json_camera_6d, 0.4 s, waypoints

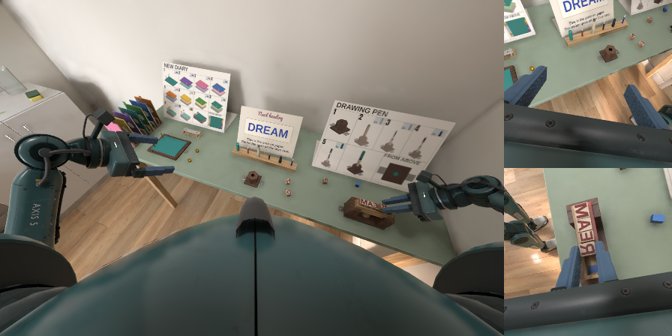R 464 131 576, -51 35 78, 36 -74 57, 21. L -258 -38 474, 58 -4 82, 58 72 -38, 110. Base. Camera 647, 0 -61 -79
{"right": {"position": [0.464, 0.131, 0.576], "rotation": [-0.781, -0.573, -0.248, 0.362, -0.739, 0.568], "gripper": 0.021}, "left": {"position": [-0.258, -0.038, 0.474], "rotation": [0.571, -0.696, -0.436, 0.583, 0.717, -0.381], "gripper": 0.110}, "base": [0.000, 0.000, 0.000]}

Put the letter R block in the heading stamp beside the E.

{"right": {"position": [0.462, 0.135, 0.583], "rotation": [-0.781, -0.573, -0.248, 0.362, -0.739, 0.568], "gripper": 0.000}, "left": {"position": [-0.258, -0.038, 0.474], "rotation": [0.572, -0.695, -0.436, 0.583, 0.718, -0.380], "gripper": 0.110}, "base": [0.000, 0.000, 0.000]}
